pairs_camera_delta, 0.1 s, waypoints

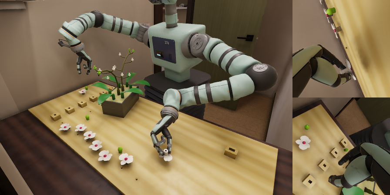R -328 -132 847, -15 98 15, 60 -3 80, 17, tips 13 19 105, 12 61 105, 6 36 62. L 63 175 528, 27 83 -48, 95 -16 26, 2, tips 13 -29 104, 13 -51 105, 6 -37 54. Base. Camera 474, -3 -87 -49

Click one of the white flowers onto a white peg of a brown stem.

R: position x=+0 y=-1 z=+0 rotation rx=-0.1 ry=-0.4 rz=+0.1 grip=+1 thumb thumb_x=+0 thumb_y=+0 thumb_z=+0 index index_x=+0 index_y=+0 index_z=+0 middle middle_x=+0 middle_y=+0 middle_z=+0 | L: position x=-1 y=-6 z=-3 rotation rx=-2.3 ry=+1.5 rz=-0.6 grip=-2 thumb thumb_x=+1 thumb_y=-8 thumb_z=-2 index index_x=+2 index_y=+7 index_z=-3 middle middle_x=+0 middle_y=-1 middle_z=-1 | base forward=+0 left=+1 turn_left=+0.0
